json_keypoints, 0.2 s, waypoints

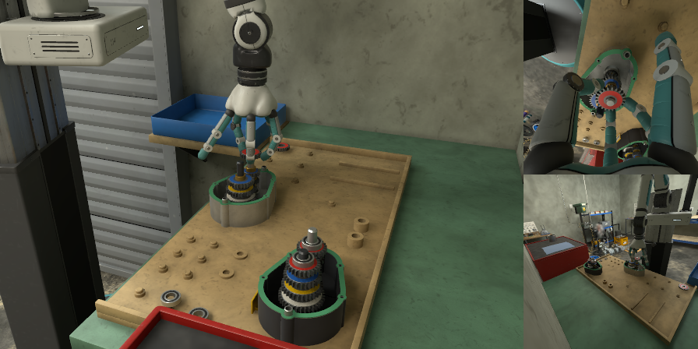R 444 -70 133, -2 -3 -100, 63 -77 0, 42, tips 0 -29 146, 94 -31 144, 17 24 147, -17 24 147, -100 -32 140. Base. Camera 527 -1002 527, -6 90 -43, 100 6 0
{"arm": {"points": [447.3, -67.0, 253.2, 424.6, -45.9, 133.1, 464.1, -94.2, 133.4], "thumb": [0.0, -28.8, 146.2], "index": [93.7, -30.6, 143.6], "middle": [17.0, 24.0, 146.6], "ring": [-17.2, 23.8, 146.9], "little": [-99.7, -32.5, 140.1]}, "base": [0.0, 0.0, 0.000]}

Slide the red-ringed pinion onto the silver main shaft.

{"arm": {"points": [447.4, -67.5, 230.0, 429.3, -52.0, 110.0, 459.5, -89.0, 110.2], "thumb": [0.0, -25.3, 144.7], "index": [93.5, -30.4, 143.7], "middle": [15.5, 21.5, 145.1], "ring": [-15.1, 20.3, 145.4], "little": [-100.2, -32.6, 140.0]}, "base": [-0.1, -0.3, 0.000]}
